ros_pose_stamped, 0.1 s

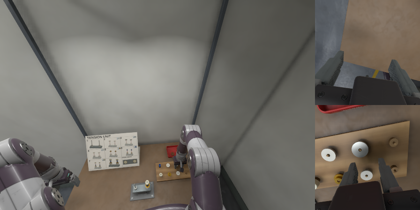R 413 -285 58, 0 0 -100, -12 -99 0, 44. L 380 428 237, 0 0 -100, 0 -100 0, 94. Base. Camera 30 -19 959, 81 -19 -56, -23 -97 0
right_pose: {position: {x: 0.4131, y: -0.2853, z: 0.0577}, orientation: {x: -0.998, y: 0.061, z: 0.000, w: 0.002}}
right_gripper: {position: 0.0440}
left_pose: {position: {x: 0.3802, y: 0.4284, z: 0.2375}, orientation: {x: 1.000, y: 0.000, z: -0.001, w: 0.001}}
left_gripper: {position: 0.0940}
base: {forward: 0.0000, left: 0.0000, turn_left: 0.000}

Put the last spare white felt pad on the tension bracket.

right_pose: {position: {x: 0.3825, y: -0.2730, z: 0.0563}, orientation: {x: -0.998, y: 0.063, z: 0.002, w: 0.002}}
left_pose: {position: {x: 0.3800, y: 0.4284, z: 0.2376}, orientation: {x: 1.000, y: 0.000, z: -0.001, w: 0.001}}
base: {forward: -0.0001, left: 0.0001, turn_left: 0.000}
